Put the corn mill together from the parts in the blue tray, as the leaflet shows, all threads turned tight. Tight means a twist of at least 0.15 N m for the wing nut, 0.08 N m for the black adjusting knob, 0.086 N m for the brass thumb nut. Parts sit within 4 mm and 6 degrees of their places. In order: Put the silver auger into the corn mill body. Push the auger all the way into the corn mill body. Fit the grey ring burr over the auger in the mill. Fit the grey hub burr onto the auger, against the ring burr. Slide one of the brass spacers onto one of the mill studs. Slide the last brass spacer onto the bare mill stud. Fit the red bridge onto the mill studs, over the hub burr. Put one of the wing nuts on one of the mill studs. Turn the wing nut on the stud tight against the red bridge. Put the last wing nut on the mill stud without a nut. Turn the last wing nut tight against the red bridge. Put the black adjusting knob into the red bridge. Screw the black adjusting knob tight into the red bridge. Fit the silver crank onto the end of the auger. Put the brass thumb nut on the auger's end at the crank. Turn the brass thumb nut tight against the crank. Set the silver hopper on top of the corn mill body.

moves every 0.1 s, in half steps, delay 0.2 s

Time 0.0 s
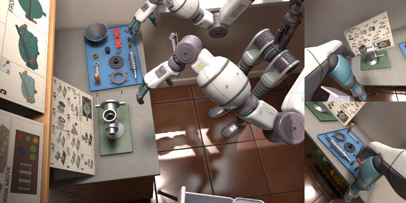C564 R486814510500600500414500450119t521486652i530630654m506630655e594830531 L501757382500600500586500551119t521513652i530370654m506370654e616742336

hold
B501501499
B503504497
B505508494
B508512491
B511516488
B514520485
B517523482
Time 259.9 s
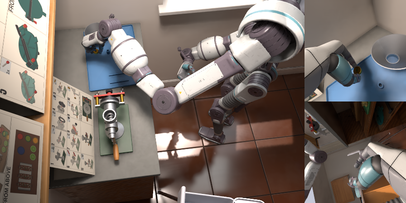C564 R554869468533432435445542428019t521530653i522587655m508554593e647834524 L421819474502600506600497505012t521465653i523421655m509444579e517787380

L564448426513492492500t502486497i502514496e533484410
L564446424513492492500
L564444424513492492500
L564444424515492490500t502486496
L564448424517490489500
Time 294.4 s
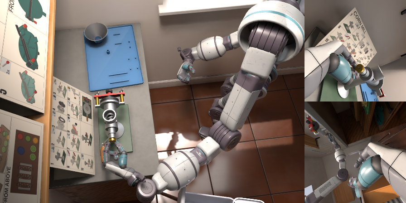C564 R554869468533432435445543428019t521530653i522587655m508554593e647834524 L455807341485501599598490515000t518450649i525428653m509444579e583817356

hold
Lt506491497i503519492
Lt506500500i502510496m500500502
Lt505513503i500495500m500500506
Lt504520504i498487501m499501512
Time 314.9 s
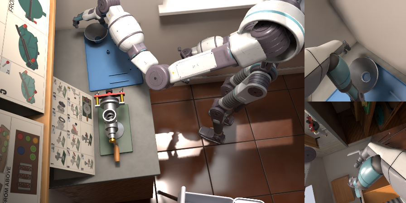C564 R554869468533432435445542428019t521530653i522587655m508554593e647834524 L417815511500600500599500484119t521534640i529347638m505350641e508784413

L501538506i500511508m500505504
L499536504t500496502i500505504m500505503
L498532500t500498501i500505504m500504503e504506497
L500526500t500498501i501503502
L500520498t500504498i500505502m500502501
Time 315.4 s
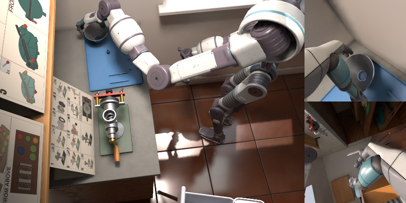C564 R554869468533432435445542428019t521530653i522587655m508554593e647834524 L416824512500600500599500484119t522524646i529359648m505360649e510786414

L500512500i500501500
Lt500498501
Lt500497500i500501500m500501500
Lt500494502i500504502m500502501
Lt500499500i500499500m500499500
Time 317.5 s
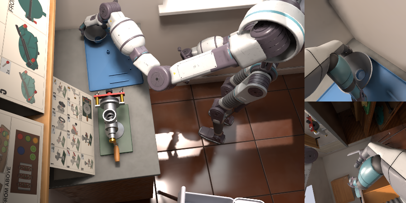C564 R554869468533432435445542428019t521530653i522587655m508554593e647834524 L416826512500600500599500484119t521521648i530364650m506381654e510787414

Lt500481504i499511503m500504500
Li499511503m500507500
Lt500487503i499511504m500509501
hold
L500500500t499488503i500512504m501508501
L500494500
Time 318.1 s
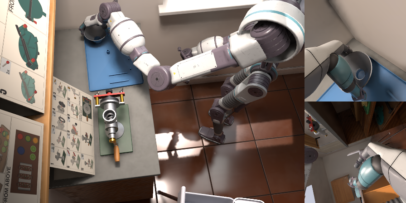C564 R554869468533432435445542428019t521530653i522587655m508554593e647834524 L416826512500600501599500484119t521515650i530365650m505380654e510787414

L500486500
L500472500
L500458500
L500444500
L500436500
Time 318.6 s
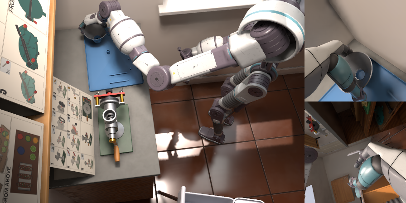C564 R554869468533432435445542428019t521530653i522587655m508554593e647834524 L416820512500600501599500484119t521515650i530366650m506380654e509786414

L501430492
L503432481e484474484
L505432467e485476470
L507434450e490480459
L509438434e494484446
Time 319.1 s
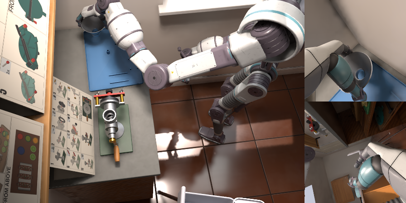C564 R554869468533432435445542428019t521530653i522587655m508554593e647834524 L417802507499600501599501484119t521515650i530366650m506380654e506780410

L509438422e497482436
L510440416e500482429
L511442411e502480429
L511442411e504478429
L511440411
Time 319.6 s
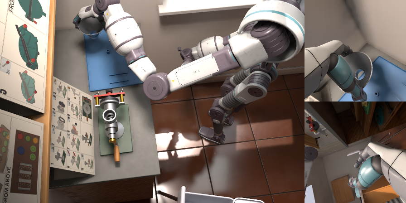C564 R554869468533432435445542428019t521530653i522587655m508554593e647834524 L420787486499600501599501484119t521515650i530366650m506380654e506776393

L511440411
L511442409
L509440412
L509440412t499487503i499510503
L511442409
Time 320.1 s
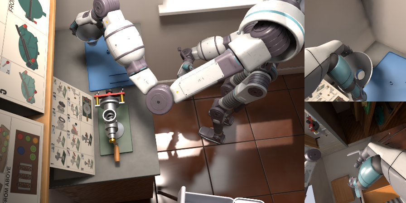C564 R554869468533432435445542428019t521530653i522587655m508554593e647834524 L423773465499600501599501484119t521515650i530366650m506380654e508770375

L515448409
L519458408
L523466406e533468418
L526478403e542466411
L530486403
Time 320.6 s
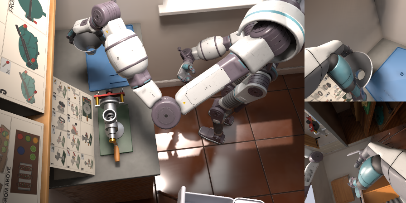C564 R554869468533432435445542428019t521530653i522587655m508554593e647834524 L427761441499600501599501484119t521516650i530366650m506380654e514762356

L534494402
L534498400
L531498411
L527496423e558476437
L524496430e548522469
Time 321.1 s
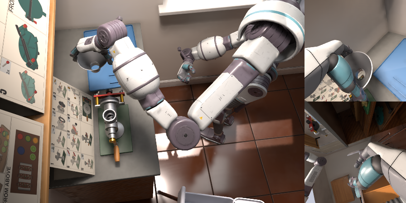C564 R554869468533432435445543428019t521530653i522587655m508554593e647834524 L435759416499600500599501484119t521516650i530366650m506380654e530751331

L524500428e548546481
L527502421500498498500t498487502e552544480
L530500413e554544480
L535498404e557550486
L535502404
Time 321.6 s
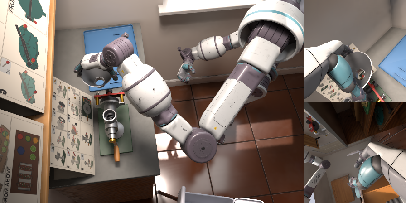C564 R554869468533432435445542428019t521530653i522587655m508554593e647834524 L443759393499600501599501485119t521514651i530365650m506379654e544760324

L533500406
L529512419
L522520432t498491502i499512504m501509501
L515524451
L512526468
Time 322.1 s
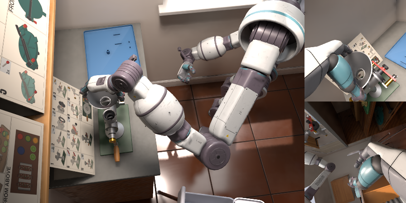C564 R554869468533432435445542428019t521530653i522587655m508554593e647834524 L451762372500600501599501485119t521515650i530366650m506380655e557773323

L506522485
L501516496500500500500
L500510500
hold
hold
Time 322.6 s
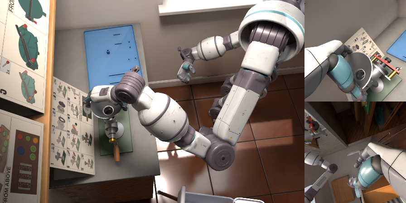C564 R554869468533432435445542428019t521530653i522587655m508554593e647834524 L452767369500600501599501485119t521516650i530366651m506381655e562778324

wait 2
L500500500
L498504498502500498500
L497506494504500497500
L497508494
L497508494504500499500
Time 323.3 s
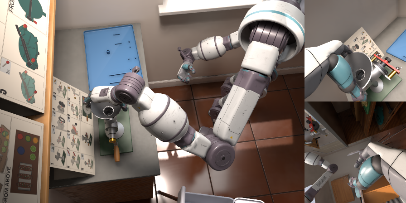C564 R554869468533432435445542428019t521530653i522587655m508554593e647834524 L452768368501600502599499485119t521516650i530366651m506380655e562778325

L497508496
L500508498
L500508500
L500510500
L500510500
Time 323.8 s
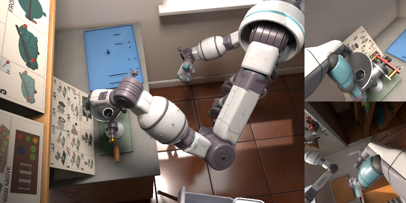C564 R554869468533432435445542428019t521530653i522587655m508554593e647834524 L451770368501600504599499485119t520516650i530366651m506380655e563780325

L500510500
L500496500
L500490500
hold
hold
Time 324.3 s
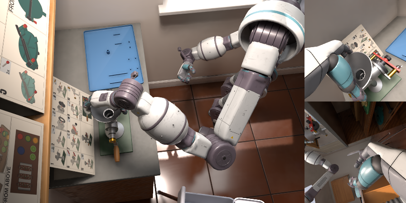C564 R554869468533432435445542428019t521530653i522587655m508554593e647834524 L451771367501600504599499485119t520516650i530366651m506380655e563781325

Lt500488503i499510503m500507501
hold
L500498500
L500496500500500498500
hold
L500498500
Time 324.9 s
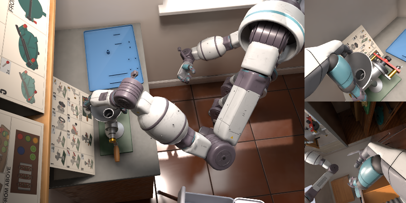C564 R554869468533432435445542428019t521530653i522587655m508554593e647834524 L451771368501600504599499485119t521517650i530366651m505380655e563780325

L500504500
L500506500
L500510500
L500510500
L500510500
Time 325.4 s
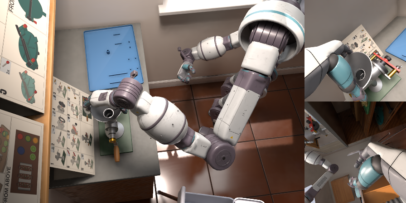C564 R554869468533432435445542428019t521530653i522587655m508554593e647834524 L451772367502600504599499485119t521517650i530366651m505380655e563781325

L500508500
L500508500
L500508500
L500510500
L500510500
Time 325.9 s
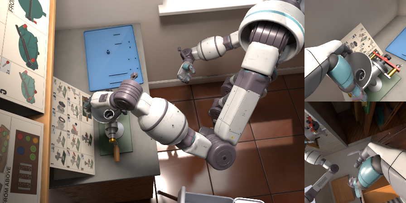C564 R554869468533432435445542428019t521530653i522587655m508554593e647834524 L451774367502600504599498485119t521517650i530366651m505380655e564782326

L500508500
L498498500
L498498500
Lt498488502m501508501
hold
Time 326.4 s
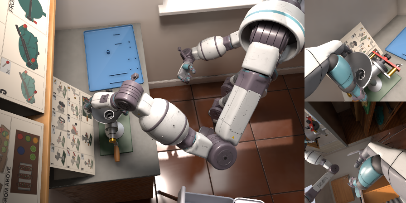C564 R554869468533432435445542428019t521530653i522587655m508554593e647834524 L451775367502600504599499485119t522517650i530366650m505380655e564782326

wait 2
L498502500t498494501i500507502m501505500
Lt500499500i500501500m500501500
Lt500501500i500499500m500500501
Lt500501500i500499500m500500501
Li500499499m500499500
Lt500499501
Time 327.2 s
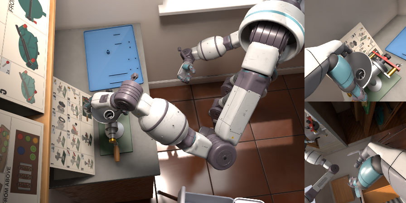C564 R554869468533432435445542428019t521530653i522587655m508554593e647834524 L451775367502600504599499485119t522520650i530363649m505377656e564782326

Lt500501500i500496497m500496500
L498500500t500504498i500491494m500487496
Lt500505496i500488492m501484494
Lt499508494i500488491m501486493
Lt499505496m500492495
Lt500501498i500497497
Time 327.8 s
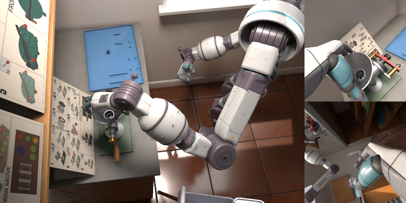C564 R554869468533432435445542428019t521530653i522587655m508554593e647834524 L451775368502600504599499485119t521528644i530349639m506359649e564782326

L500498500t500498500i499500500
L500492500i500502502
L502484500i500503503
L504474497500500502500t502500501
L509466491501500506500i500503502
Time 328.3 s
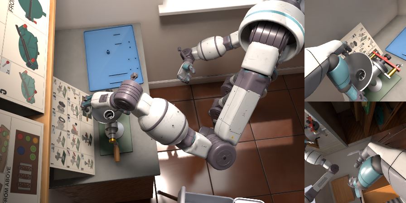C564 R554869468533432435445542428019t521530653i522587655m508554593e647834524 L451773367502600504599499485119t521527644i530350640m505357647e564782326

L517458481499500508500t501500500i500503502
L532456471498500512500t499500500i500503503
L545456459498500514500t498500500
L553460450498500516500i500503502
L558464443497500519500i500503502
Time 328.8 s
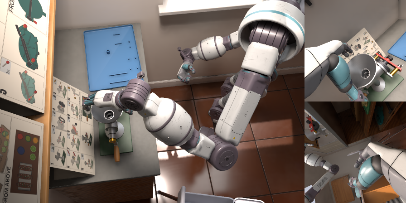C564 R554869468533432435445542428019t521530653i522587655m508554593e647834524 L457763362493600503599508485119t522527645i530353643m505357647e568784326

L557470445496500517500i500503502
L548476453498500514500
L537482464497500510500
L525488476499500506500
L514492486498500502500
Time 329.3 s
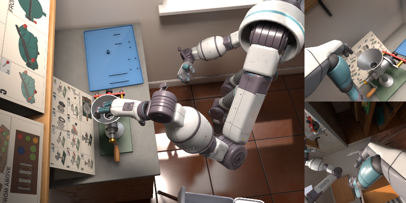C564 R554869468533432435445542428019t521530653i522587655m508554593e647834524 L470755349478598501596522484119t521527645i530357645m505357647e579793329

hold
hold
L498502500500500500500
L500500500
hold
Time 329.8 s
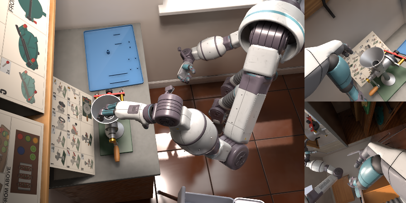C564 R554869468533432435445542428019t521530653i522587655m508554593e647834524 L472755347477597501596523484119t521527645i530357645m505357647e580794329

hold
hold
hold
hold
hold
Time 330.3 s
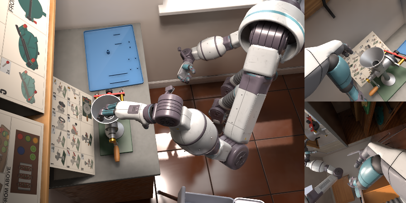C564 R554869468533432435445542428019t521530653i522587655m508554593e647834524 L472754347477597501596523484119t521527645i530357645m505357647e580794329

hold
hold
hold
hold
hold
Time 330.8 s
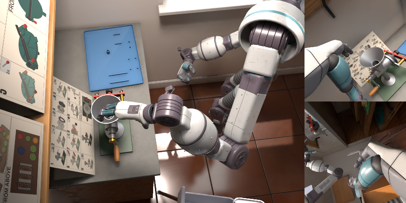C564 R554869468533432435445542428019t521530653i522587655m508554593e647834524 L472754347477597501596523484119t521527645i530357645m505357647e580794329

done
